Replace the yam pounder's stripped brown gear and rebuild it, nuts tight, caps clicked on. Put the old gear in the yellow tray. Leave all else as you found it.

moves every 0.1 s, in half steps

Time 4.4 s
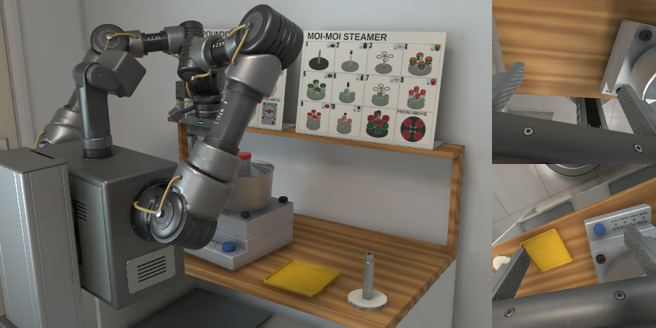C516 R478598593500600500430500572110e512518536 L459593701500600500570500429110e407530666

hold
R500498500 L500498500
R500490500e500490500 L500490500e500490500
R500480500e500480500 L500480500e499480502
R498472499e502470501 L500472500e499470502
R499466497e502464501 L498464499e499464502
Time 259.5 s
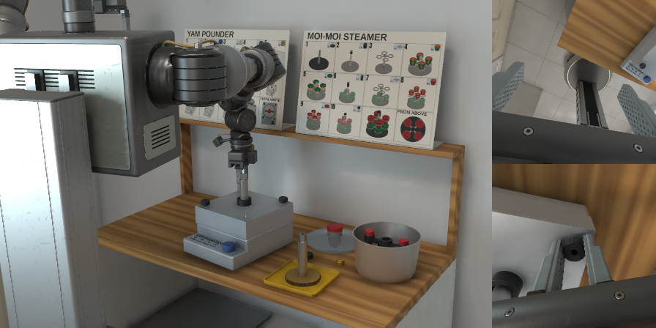C516 R495641682500600500542500591024e510542630 L398530708500600500592500461110e362467657

R501502498500612500500
R501502498502612501500
R499502497500610500500
R499502497500610500500
R499502497500612500500e502514494
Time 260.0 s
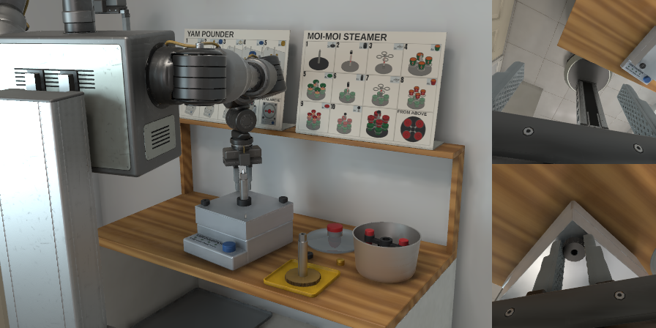C516 R496641683500600500600500510024e512549628 L398530708500600500592500461110e362467657

R497502497500610500500e500504500
R497502497500610500500e500500500
R497502497500612500500e500502500
R495502496500612500500e503504497
R494502498500610500500e501502496
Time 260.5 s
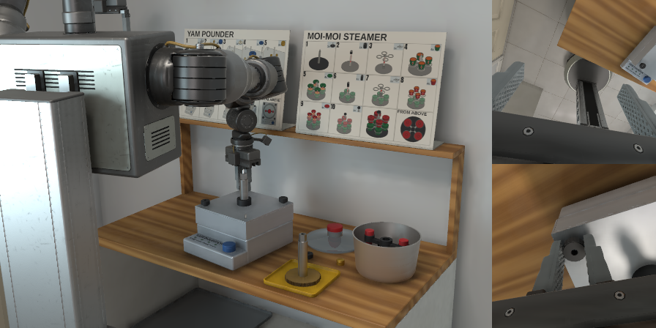C516 R496641682500600500559500419024e512549628 L398530708500600500592500461110e362467656

R494502498500608500500e499500497
R494502498500612500500e499500497
R494502498500612500500e497502501
R494502500500610500500e499500497
R494502500502610501500e501500503
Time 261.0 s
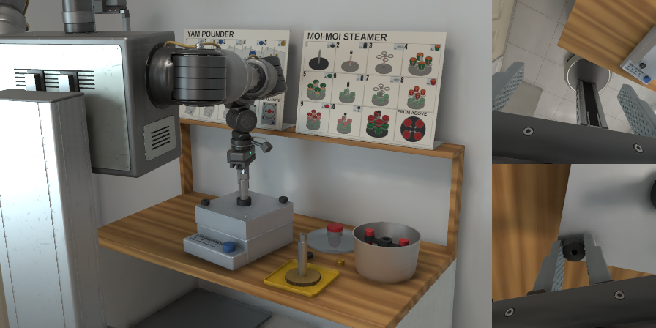C516 R496641682501600500460500408024e512549628 L398530708500600500592500461110e362467656

R494502500502610501500e502502501
R495502502502610501500e500504500
R495502502502612501500e500502500
R495502502502610501500e499500502
R497502503502610501500e502502501
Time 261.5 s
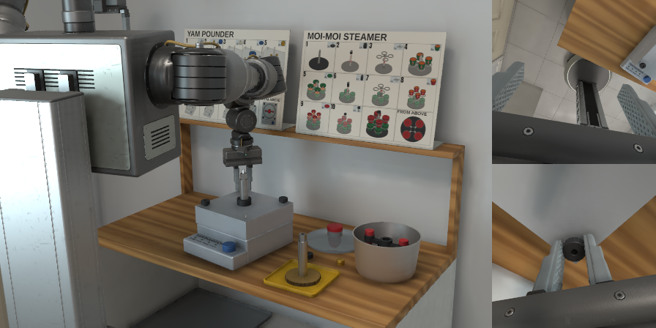C516 R496641682500600500401500488024e512549628 L398530708500600500592500461110e362467657

R497502503502610501500e501504503
R497502503500604500510
R499502504500564500500
R499502502
R499500502503504499500
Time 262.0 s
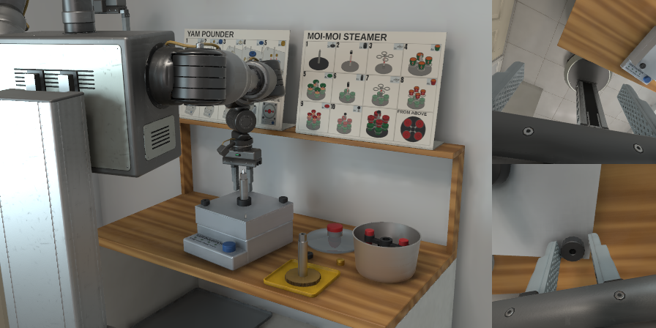C516 R495642682500600499411500546034e511551628 L398530708500600500592500461110e362467656

hold
R501498498500500500500
hold
hold
hold
R498500499500454500500
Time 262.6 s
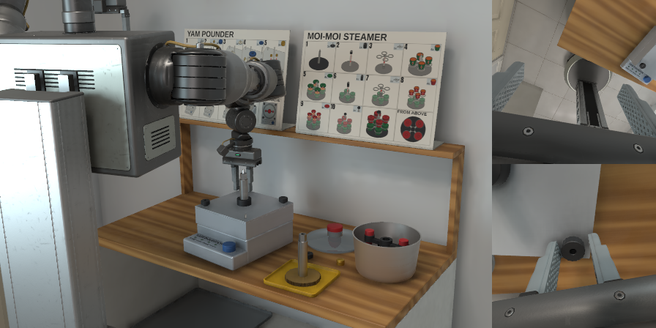C516 R496642682500600500411500546034e512551628 L398530708500600500592500461110e362467656

R498500499500408500500
R501500498500392500500e498470506
R501500498500392500500
R500498500500390500500
R497500501500392500500
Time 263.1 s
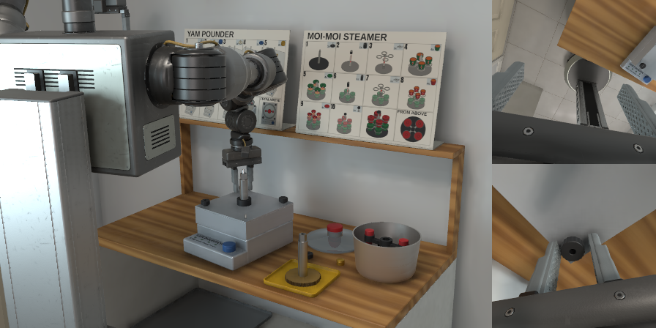C516 R495642682500600500411500454034e511545629 L398530708500600500592500461110e362467657

R500500500500392500500
R500498500500392500500
R502498501500390500500e496488505
R501500498500390500500
R501500498500392500500e502500501
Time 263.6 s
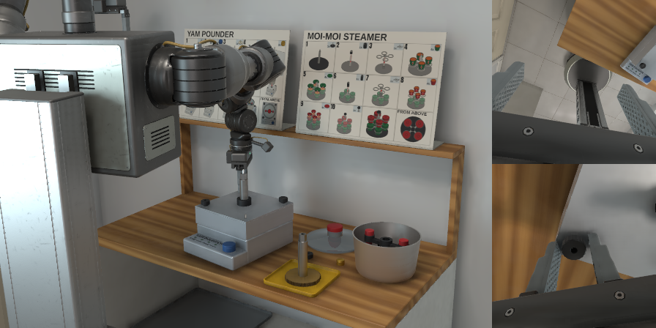C516 R495642682500600500484500401034e510540630 L398530708500600500592500461110e362467656

R500498500500392500500e503506499
R500500500500390500500
R500500500500392500500e500502500
R500500500500390500500
R501502498500390500500e500500500
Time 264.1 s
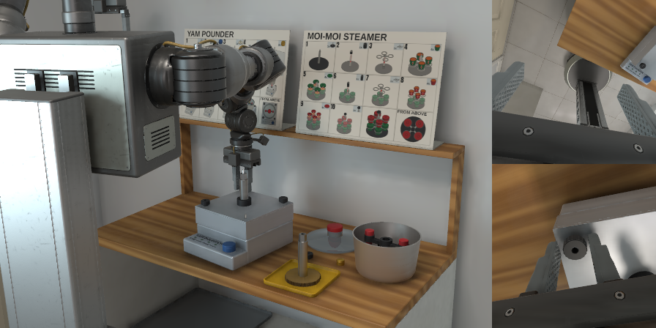C516 R495642682500600500576500435034e510541630 L398530708500600500592500461110e362467656

R500498500500390500500e500502500
R500500500500392500500e501504498
R500500500500390500500e500502500
R500500500500392500500e501502498
R500500500500392500500e499500502
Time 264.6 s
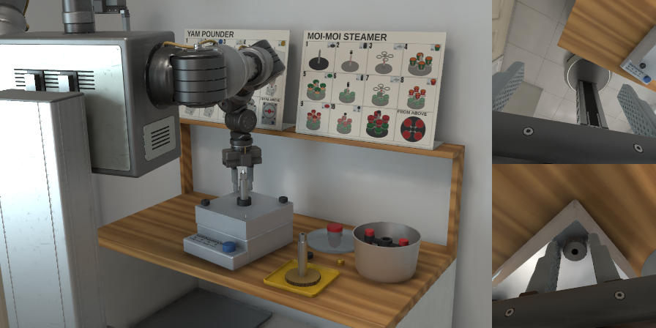C516 R495642682500600500591500542034e510541630 L398530708500600500592500461110e362467656

R500500500500392500500e499500502
R498500499500392500500e500500500
R498500499500398500466e501500498
R500498500500436500500
R501500498499476502500
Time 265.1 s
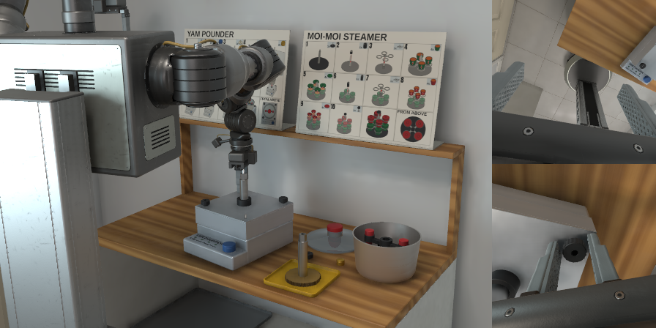C516 R495642682500600500526500597025e510541630 L398530708500600500592500461110e362467656

R501500498
hold
hold
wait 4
R501500498500546500500
R501500498500592500500
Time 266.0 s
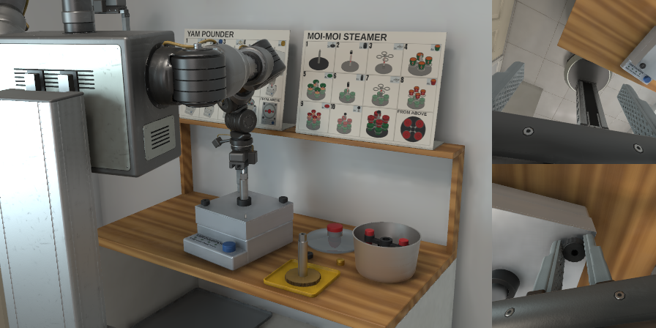C516 R495642682500600500536500593024e510541630 L398530708500600500592500461110e362467656

R501500498500610500500
R501500496500610500500
R500500496500610500500
R500500496500610500500
R500500496500610500500
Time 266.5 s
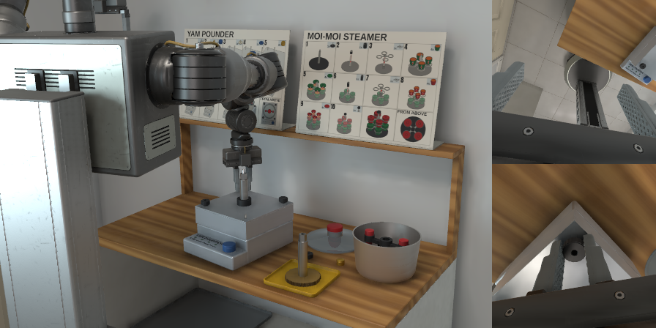C516 R496642683500600500596500527024e512548629 L398530708500600500592500461110e362467656

R498500495500610500500e500514500
R498500495500610500500e499502502
R498500495500610500500e503498499
R497500497500610500500e501502498
R495500496500610500500e501502496
